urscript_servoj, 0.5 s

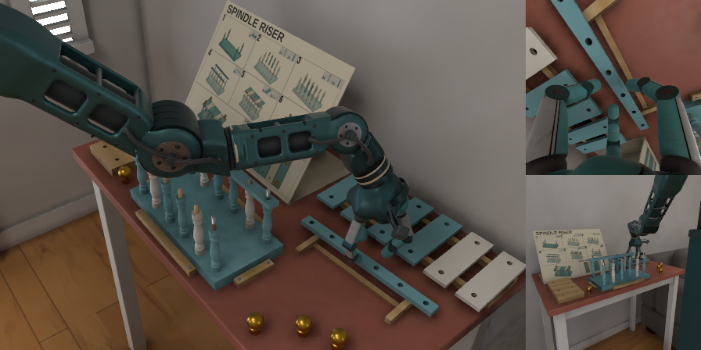R joints 16 41 53 -22 -60 -145, 622 -197 50, 0 0 -100, -69 72 0, 45, tips 0 -31 152, 27 15 152, -26 15 153. Torso joints 658. Base. Camera 114 -722 763, 38 69 -62, 88 -48 1
servoj([0.2875, 0.7187, 0.9181, -0.3807, -1.0411, -2.5303])
rq_move(178)
set_thumb([0.000, -0.031, 0.152])
set_index([0.027, 0.015, 0.152])
set_middle([-0.026, 0.015, 0.153])
set_torso([0.658])
set_base([0.000, 0.000, 0.0000])

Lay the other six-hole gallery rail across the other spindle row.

servoj([0.2900, 0.7262, 0.8640, -0.3893, -0.9969, -2.5131])
set_thumb([0.000, -0.030, 0.153])
set_index([0.027, 0.016, 0.152])
set_middle([-0.027, 0.015, 0.153])
set_base([0.000, 0.000, -0.0001])
